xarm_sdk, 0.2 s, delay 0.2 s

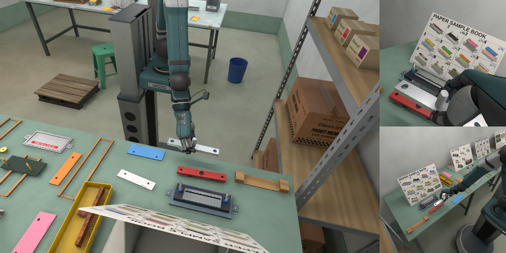R 281 -404 128, 35 0 -94, 0 -100 0, 20, tips 16 27 124, 23 63 126, 6 63 124. Base. Camera 352 -946 740, -12 72 -68, 97 22 7
arm.set_servo_cartesian([281.5, -403.9, 127.7, -180.0, -20.5, 0.0])
arm.set_gripper_position(180)
arm.move_thumb(15.5, 27.5, 123.8)
arm.move_index(23.5, 62.6, 125.5)
arm.move_middle(6.2, 63.0, 124.5)
base.move(0.0, 0.0, 0.0)

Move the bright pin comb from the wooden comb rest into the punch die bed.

arm.set_servo_cartesian([310.3, -459.2, 129.3, -180.1, -21.0, 0.0])
arm.set_gripper_position(49)
arm.move_thumb(18.2, 51.0, 115.7)
arm.move_index(21.6, 49.2, 121.0)
arm.move_middle(5.5, 52.5, 120.1)
base.move(0.1, 0.0, 0.0)
